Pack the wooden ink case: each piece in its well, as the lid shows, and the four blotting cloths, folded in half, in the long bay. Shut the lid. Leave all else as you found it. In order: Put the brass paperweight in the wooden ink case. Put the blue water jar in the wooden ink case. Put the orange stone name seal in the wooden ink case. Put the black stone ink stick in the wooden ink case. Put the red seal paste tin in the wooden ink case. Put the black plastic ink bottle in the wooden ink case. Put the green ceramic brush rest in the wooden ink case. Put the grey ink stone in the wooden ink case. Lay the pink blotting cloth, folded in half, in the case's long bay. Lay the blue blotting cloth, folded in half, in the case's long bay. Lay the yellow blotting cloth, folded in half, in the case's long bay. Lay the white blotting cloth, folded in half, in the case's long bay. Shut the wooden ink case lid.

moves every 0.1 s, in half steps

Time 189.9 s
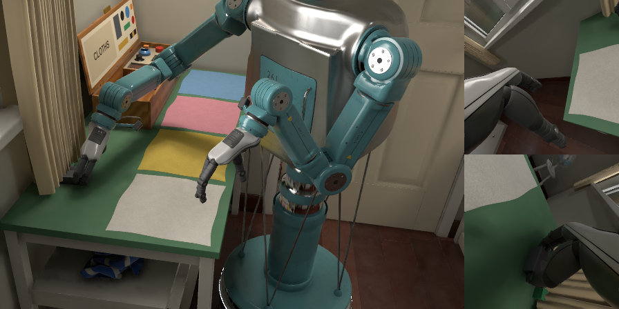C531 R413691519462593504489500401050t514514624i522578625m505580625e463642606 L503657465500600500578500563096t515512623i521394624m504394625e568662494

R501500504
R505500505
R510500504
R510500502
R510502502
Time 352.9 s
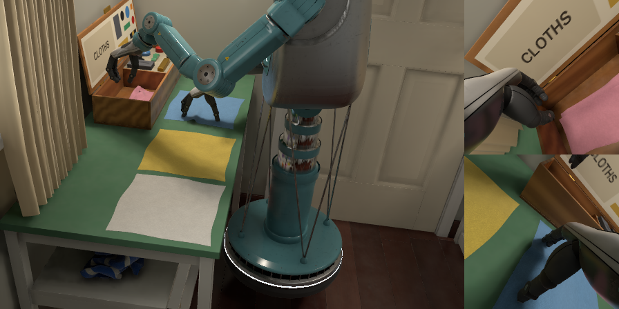C531 R486692618503600500403503525096t515488623i521606624m504606625e554651669 L423661614495600501599505488023t516472624i521434625m504434626e496632556

R498498502497500491500
R494498501497500493500e480498509
R490500502e476496512
R486500502e476496510
R486500502m500502499e476496508
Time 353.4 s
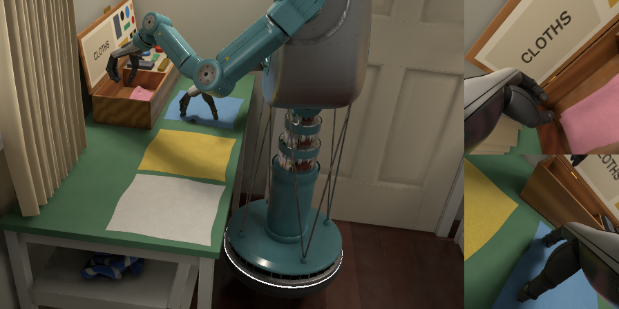C531 R484692618508600498404508525096t516488623i521606624m504604626e549651671 L423661614495600501599505488023t516472624i521434625m504434626e496632556

R490496502e483496507
R493488503
R498482502m500501500
R500482502
R500488502
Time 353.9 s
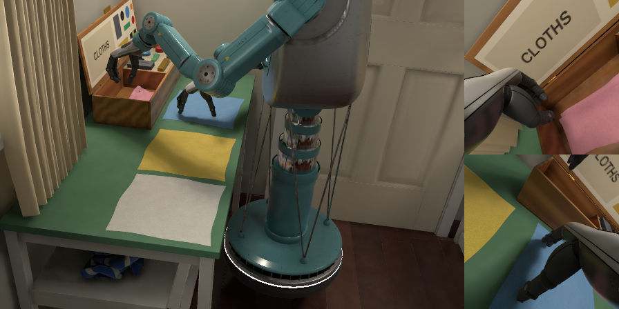C531 R482689619508600498404508525096t516488623i521606624m504607625e546650672 L423661614495600501599505488023t516472624i521434625m504434626e496632556

R500494500m500499500
hold
hold
hold
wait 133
R501500504
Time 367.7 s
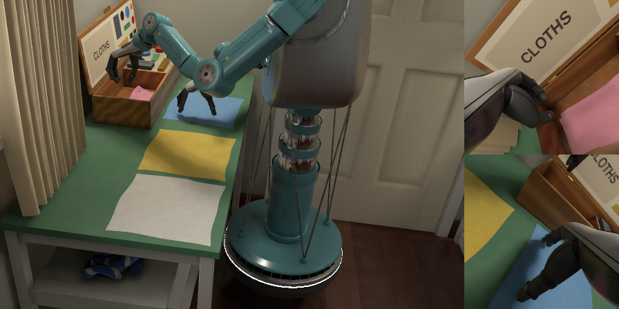C531 R482688619508600498404508525096t516488623i521606624m504606625e546650672 L423661614495600501599505488023t516472624i521434625m504434626e496632556

R504500515496498497500e513504510
R511500536492496497500e535510520
R516498563490496496500e562512532
R522494593490496500500e582510543
R526484619495496507500e597506550
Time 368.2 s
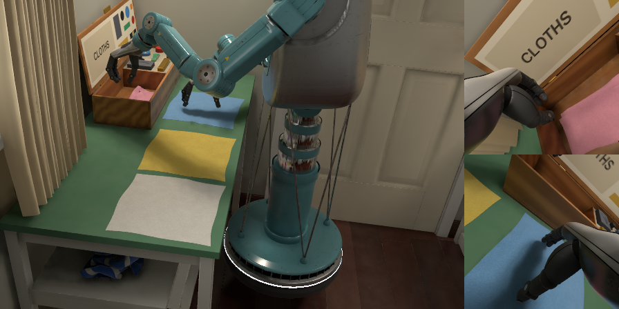C531 R486687635509599491403511521096t516488623i521606624m504606625e558652678 L423661614495600501599505488023t516472624i521434625m504434626e496632556

R530476634502496510500e601498552
R530468634510494514500e594488549
R528464616514494514500e581484541
R523468587514494512500e558486529
R513480549e532492515
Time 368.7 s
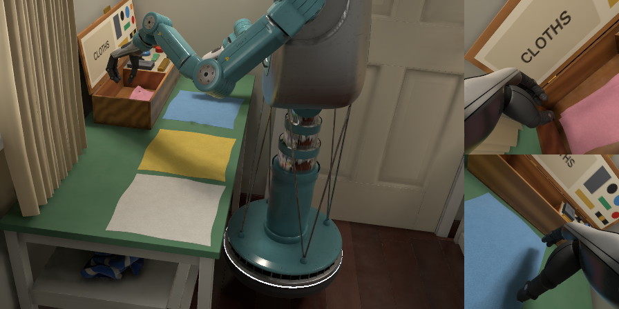C531 R492679663499600498401499517096t516488623i521606624m504606625e580650691 L423661614495600501599505488023t516472624i521434625m504434626e496632556

R503492517504500503500e512496504
hold
R500502498502500500500
hold
R500500500
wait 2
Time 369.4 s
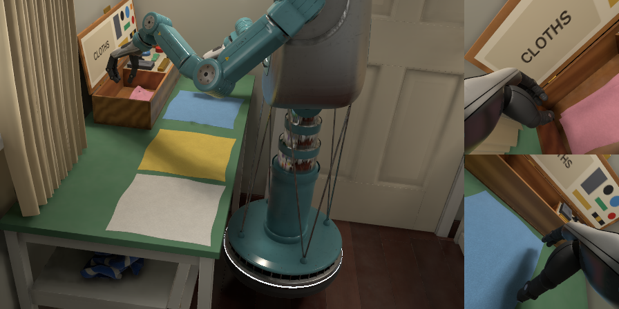C531 R493678665498600500401498516096t516488623i521606624m504606625e582649691 L423661614495600501599505488023t516472624i521434625m504434626e496632556

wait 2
R500502500t500509502i500497501m500496501 L508500499t500503500i500497500m500497500
R500504500t500515501i500491501m500490500 L518500501t500509500i500491500m500491500
R500506500t499517501i500489501m500487500 L532500501t500514500i500486500m500486500
R502506500t499512500i500488500m500488500 L542500501t500518500i500483500m500484500
R502508500i500489500m500489500 L553500500m500488500
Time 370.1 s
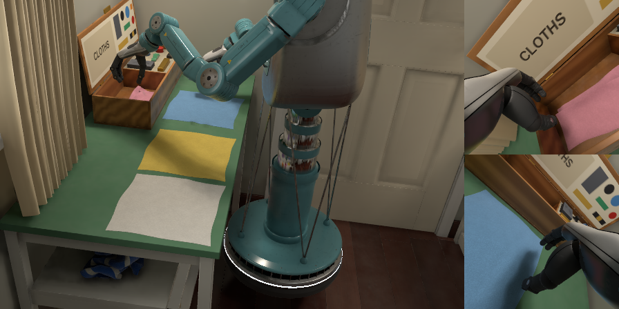C531 R493679665498600500401498516077t515503624i521596626m504595625e582649691 L428661614495600501599505488043t515482624i521424625m504423626e499635554

R500510500t500503500i500495500m500495500 L561502501498502498500i500493500
R500512500i501500500m500499500 L562502502
R500510500t500505500i500499500m500499500 L562500502
R500510502t500501500i500498500m500498500 L564500502m500499500
R500510502t500503500m500498500 L564500502500502498500
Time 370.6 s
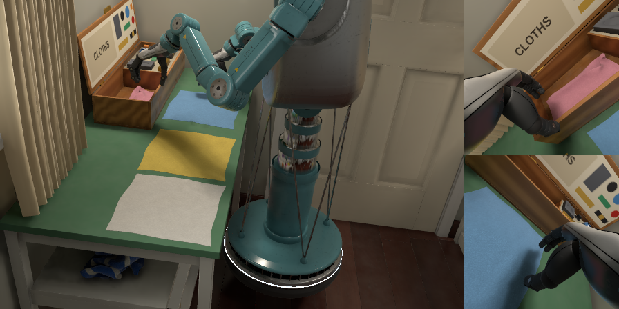C531 R493682665498600500401498516064t515509624i521588625m504588625e583649691 L445661614495600501599505487063t515493624i521414625m504414626e506640551

R502510500t500498500i500498500 L564500502e522514487
R502510500m500499500 L564502502
R500510500 L561504501
R500510500 L560508503498502498500
R502510500 L556514505
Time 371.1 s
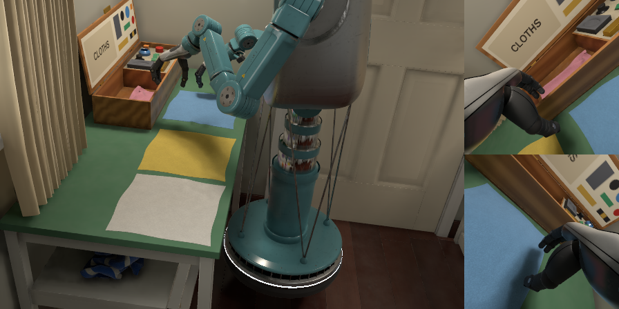C531 R493685665498600500401498516063t515508624i521586625m504586625e584649692 L462662615496600501599504486064t515493624i521414625m504414626e513644549

R502512500 L552522504
R500512502 L550532506500502498500
R500510502 L545540507
R500510500 L541546506500504498500
R502510500 L540548506
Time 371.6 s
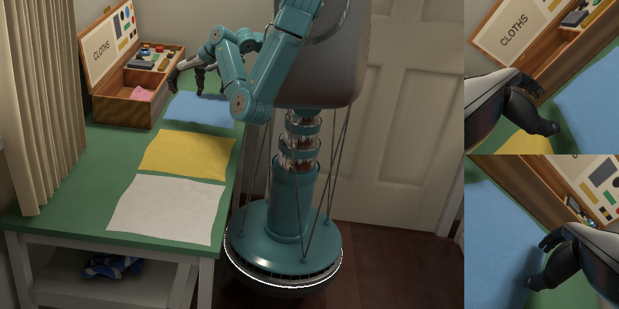C531 R493688665498600500401498516064t515508624i521586625m504586625e585648692 L475670617497600501599503484064t515493624i521414625m504414626e523648547

R500510500 L538550506498502500500e526506488
R500510500 L535552508498502500500
R500510500 L529556507
R502510500 L523556506
R500508500 L515550504
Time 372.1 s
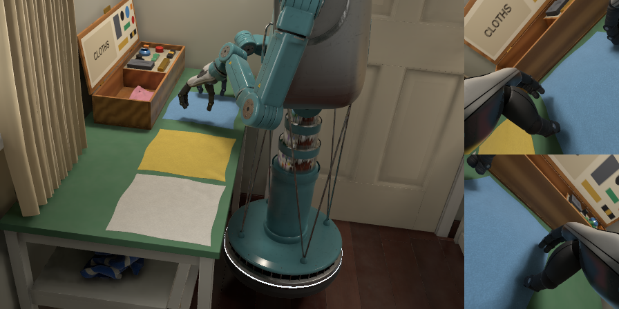C531 R493690665498600500401498516064t515508624i521586625m504586625e585648692 L483683618498600500598502482064t515493624i521414625m504414626e530649544

R500508502 L508542503
L504530503
R502504500500500498500 L502520500
hold
hold
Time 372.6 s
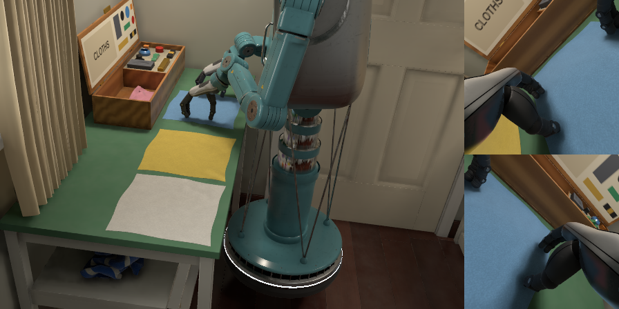C531 R494692666498600500401498516064t515508624i521586625m504586625e585648692 L484692619498600500598502482064t515493624i521414625m504414626e532650544

hold
R498502500 L500502500
R498508500 L500508500
R500510500 L500510500
R500508500 L500508500
R500506500 L500506500
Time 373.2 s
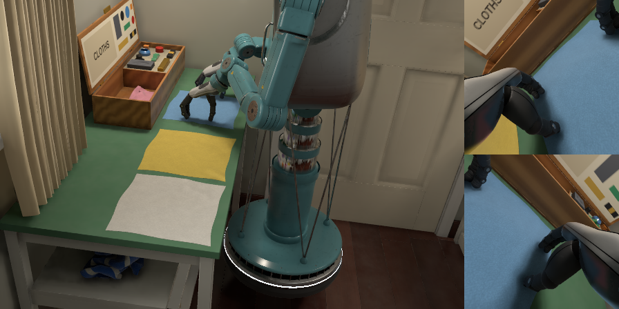C531 R493693666498600500401498516064t515508624i521586625m504586625e585648692 L484693619498600500598502482064t515493624i521414625m504414626e532650544

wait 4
Rt501500501
hold
hold
hold
Rt501501500i500498500m500497500 Lt501496501i500503500m500503500
Rt501502500i500495500m500495500 Lt500494500i500505500m500505500
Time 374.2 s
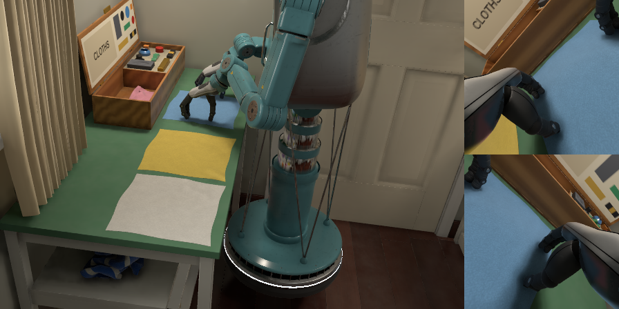C531 R493693665499600500401499516063t514508625i521586625m504586625e585648692 L484693619498600500598502482064t515493624i521415625m504414626e532650544

Rm500495500 Li500505500
Rt501503500i500495500m500495500 Lt500496500i500505500m500505500
Rt501503500i500495500m500495500 L498504500t501495500i500505500m500505500
R502504502t501504500i500495500m500495500 Li500505500m500506500
Ri500495500m500495500 Li500505500m500506500
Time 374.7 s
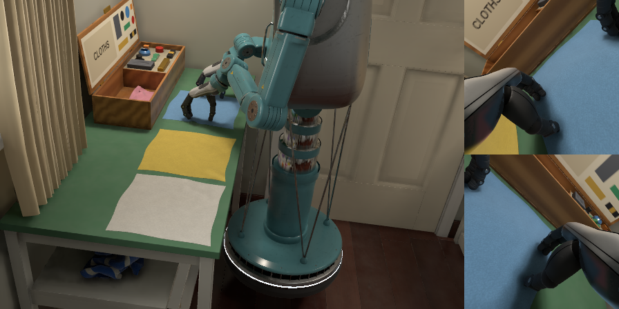C531 R493693665499600500401499516054t515509625i521578626m504578625e585648692 L485693619498600500598502482055t514492624i521423625m504421626e532650544

Rt500504500i500495500m500495500 Lt501499500i500505500m500506500
Rt500505500i500495500m500495500 Li500505500m500506500
R498506500i500495500m500495500 Li500505500m500506499
Ri500495500m500495500 L500504498500500500500i500505500m500506499
Rt501501500i500494500m500495500 L500506498i500505500m500506500
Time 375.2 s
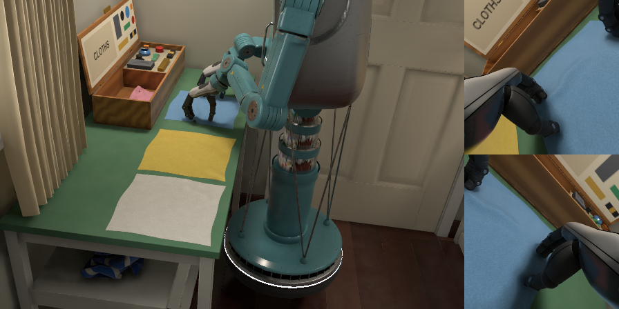C531 R493693665499600500401499516047t514509625i521571626m504571625e585648691 L484693619498600500598502482048t515492624i521430625m504430625e532650544

R500504502t501501500i500494500m500495500 Li500505500m500505500
Ri500494500m500495500 Li500505500m500505500
Ri500493499m500495500 Li500505500m500506500
R502506500i500492499m500495500 L500504498i500505500m500505500
Ri500492499m500495500 Li500505500m500505500
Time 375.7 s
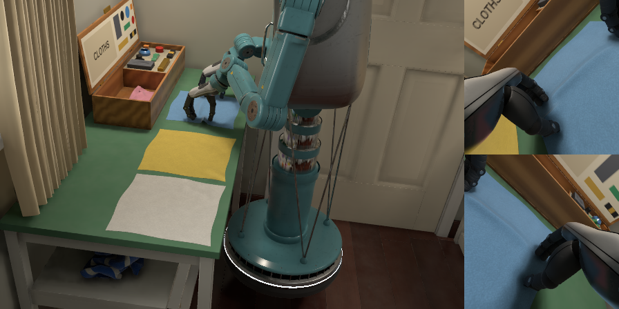C531 R493693666498600500401498516042t515508624i521566626m504564625e585648691 L484693619498600500598502482042t515493624i521436625m504435626e532650544

Ri500495500m500495500 Li500505500m500506500
Ri500496500m500495500 Li500506500m500506500
Ri500495500m500495500 L502506498i500506500m500506499
Ri500495500m500494500 Li500506500m500501499
Ri500495500m500499499 Li500506500
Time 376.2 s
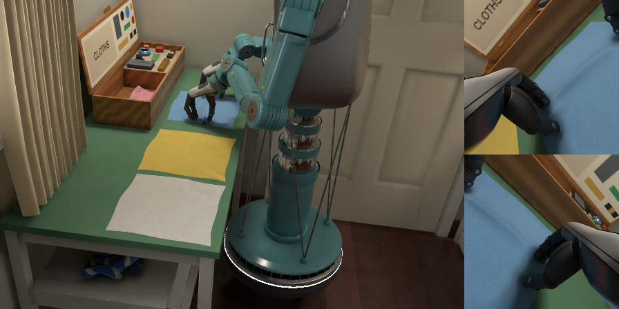C531 R493693666498600500401498516035t515508625i521557625m504559626e585648692 L484693619497600501598503482034t515491624i521444626m504440626e532650544

Ri500495500m500500499 Li500506499
Ri500495500 Li500507498
Ri500494499 Lt500490500m500502500
Rt500506500 L500506500t500485499i499505498m500504499
Rt500511499m500498499 Lt501481498i499507497m501506498
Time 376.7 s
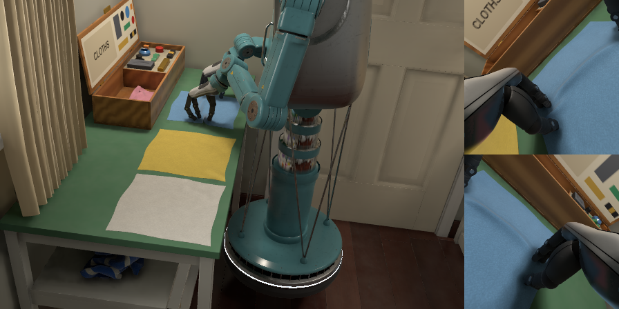C531 R493693666499600500401499516029t515510624i521550625m504558625e585648691 L484693619498600501598502482028t515489624i521452625m504440625e532650544

Rt501516499i499495498m500496499 Lt501481498i499507497m501506498
Rt501519498i499493497m500494498 Lt501484498i500506498m500505499
Rt501519498i499493497 Lt501489499i500504499m500504500
Rt501516498i499495498m500496499 Lt501491499m500504500
Rt501512498i500496499m500496500 Lt501490498m500505500
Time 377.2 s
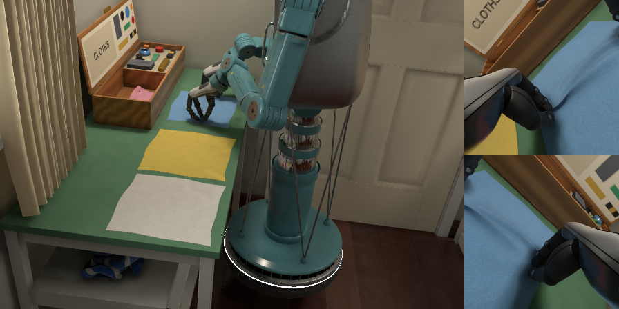C531 R494693665499600500401499516006t515525623i520541622m504552623e585648691 L485693619498600500598502482005t515474624i521460622m504449624e532650544

Rt501510498m500496500 Lt501489498m500505499
Rt501509498i500498499m500495500 Lt501489498m500504500
Rt501509498m500495499 Lt501488498m500503500
Rt501510498m500495499 Lm500503500
Rt501510498m500495499 Lt501488497
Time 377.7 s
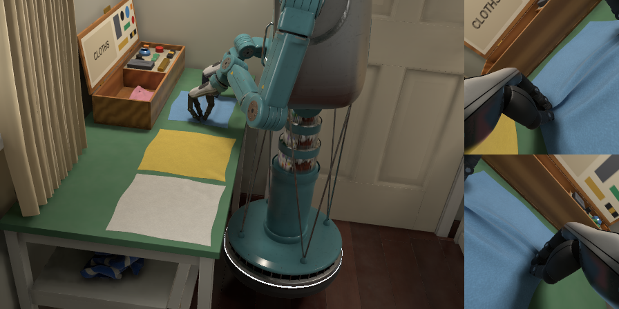C531 R493693665498600500401498516000t515529623i520539621m504548624e585648691 L485693619498600501598502482001t515472624i521458622m504455624e532650544

Lt501488497m500502499
R500504502
Rt502510498m501496499
R500502502 L498502498m500501500
R502500502 L498500498
R502496502t501511497 L498496498t501488497
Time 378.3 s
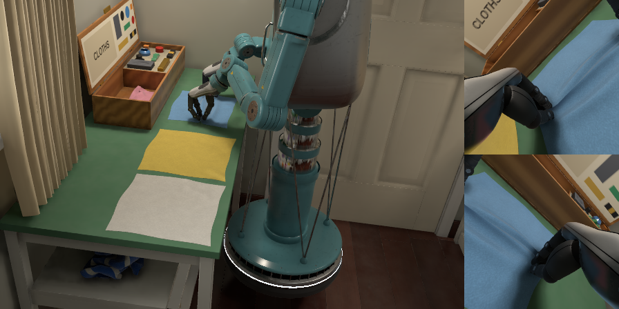C531 R493693665499600500401498516000t515530623i520540622m504546625e585648692 L484693619498600500598502482000t515471624i521457623m504456623e532650544

R500490502m500496498 L498490500m500501500
R500486500 L500484500
R500480500t502509498 L500478500
R500480500 L500480500m501502499
R500484500 L500484500
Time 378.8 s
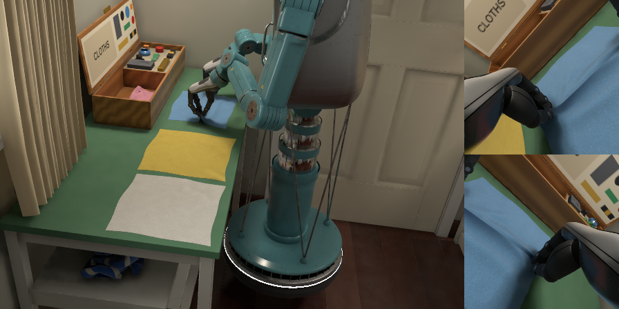C531 R493688666499600500401498516000t514533623i520541622m504543623e585648692 L484688619498600500598502482000t515470624i521457623m505456624e532650544

Ri500500499m500503500
R500496500i500501500 L500496500
Rm500503500
Ri500501500
R500500500t501499500i501506502m500503501
Rt501498500i501507502
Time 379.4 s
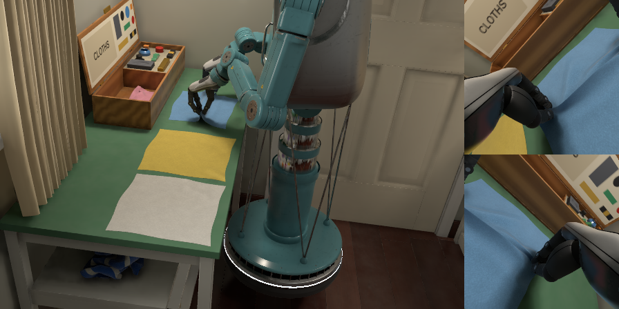C531 R493687666499600501401498516000t514532623i520543623m504547624e585648692 L484687619498600500598502482000t515470624i521457623m505456624e532650545

Rm500503501
Rt501500500m500501501
Rt501505499i500501500m500499500
Rt501504499i500506501m500502500
Rt501496500i501515503m500513501
Rt501487501i502527503m500521501
Rt500484502i501528501m500523501
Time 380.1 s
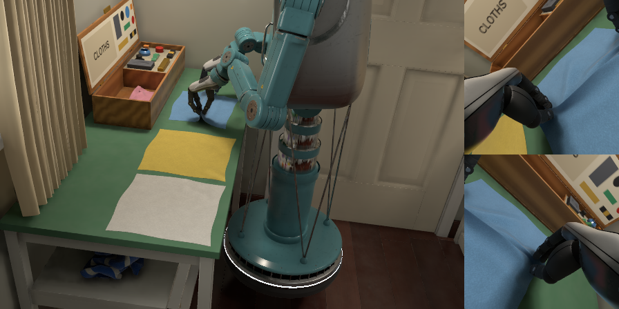C531 R493687666499600500401498516021t515526624i522561626m504563625e585648692 L484687619498600500598502482000t515470624i521457623m505456624e532650545

Rt500488501m500516500
Ri499511499m500510500
hold
hold
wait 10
R500502500
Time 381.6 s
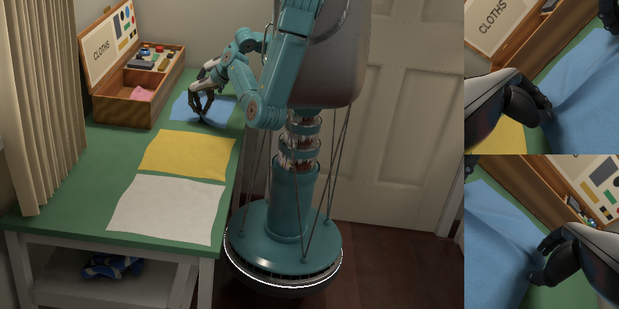C531 R493687666499600500401498516044t515517624i521577625m504577625e585648692 L484687619498600500598502482000t515470624i522457623m505456624e532650545

R498504500
R498508500
R496512499
R496514499
R496512501
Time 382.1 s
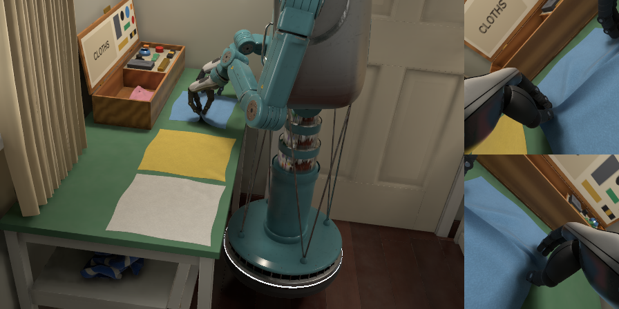C531 R493690665499600500401498516044t515517624i521577625m504577625e584649691 L484687619498600500598502482000t515470624i522457623m505456624e532650545

R498512502498500498500
R498508500
R498504500500500500500
hold
hold
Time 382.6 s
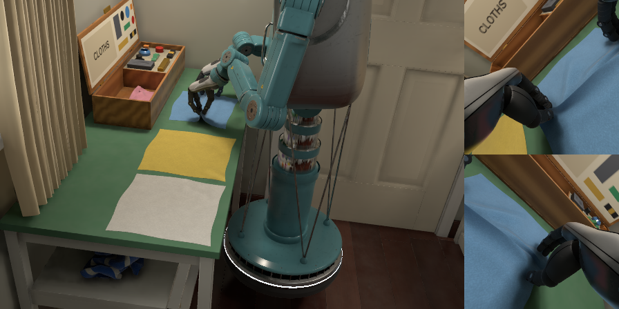C531 R492691666499600500401499516044t515517624i521577625m504577625e584649691 L484687619498600500598502482000t515470624i522457623m505456624e532650545

R500502500
R498506500
R496510501
R496510501
R498508502
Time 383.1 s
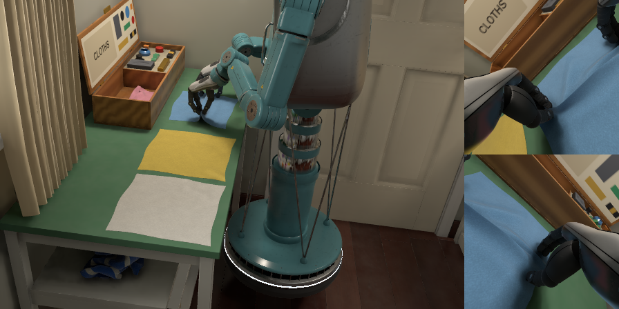C531 R492693666499600500401499516045t515516624i521577625m504576625e583649691 L484687619498600500598502482000t515470624i522457623m505456624e532650545

hold
Rt500502500
R500504500
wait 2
Rt500504500i500497500m500497500
Rt500505500i500495500m500495500
hold
Rt500505500i500496500m500495500
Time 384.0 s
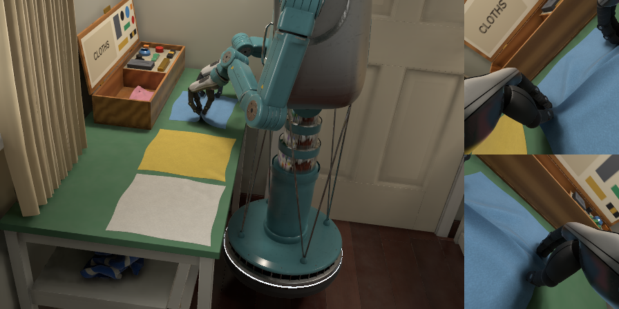C531 R492693666499600500401500516041t515516624i521572625m504572625e583649691 L484687619498600500598502482000t515470624i522457623m505456624e532650545

Rt500501500i500496500m500495500
Ri500496500m500495500
R500504502i500496500m500495500
Ri500496500m500495500
Ri500496500m500495500
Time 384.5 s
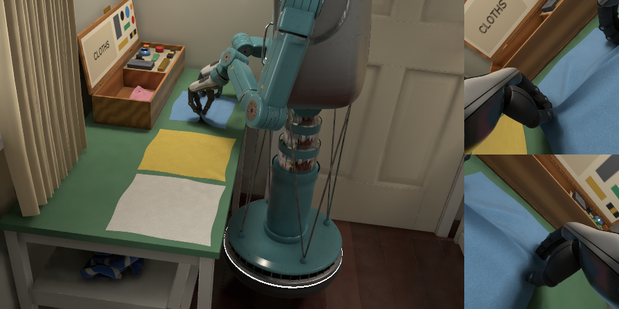C531 R492693666499600500401500516035t515516624i521567625m504566625e583649691 L484687619498600500598502482000t515470624i522457623m505456624e532650545

Ri500496500m500495500
Ri500496500m500495500
Ri500496500m500495500
Ri500496500m500495500
Ri500495500m500495500
